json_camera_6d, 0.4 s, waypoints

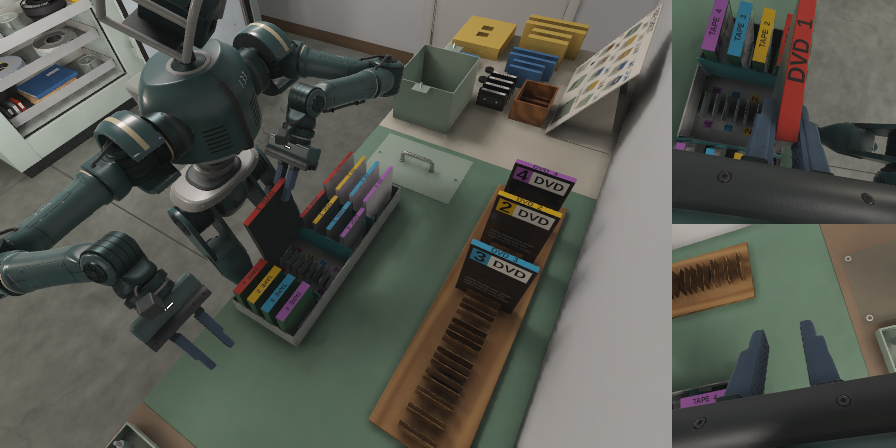R -186 199 619, 63 72 28, -57 68 -47, 30. L -121 -68 879, -30 91 30, -84 -40 37, 14. Base. Camera 892, -7 -60 -79
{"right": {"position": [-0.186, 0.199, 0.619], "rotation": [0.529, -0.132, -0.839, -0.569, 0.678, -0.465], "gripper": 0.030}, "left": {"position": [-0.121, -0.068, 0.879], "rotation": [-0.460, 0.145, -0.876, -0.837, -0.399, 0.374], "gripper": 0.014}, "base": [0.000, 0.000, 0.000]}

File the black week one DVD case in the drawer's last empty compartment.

{"right": {"position": [-0.186, 0.199, 0.619], "rotation": [0.529, -0.132, -0.839, -0.569, 0.678, -0.465], "gripper": 0.030}, "left": {"position": [-0.111, -0.055, 0.917], "rotation": [-0.430, 0.064, -0.901, -0.838, -0.400, 0.371], "gripper": 0.000}, "base": [0.000, 0.000, 0.000]}
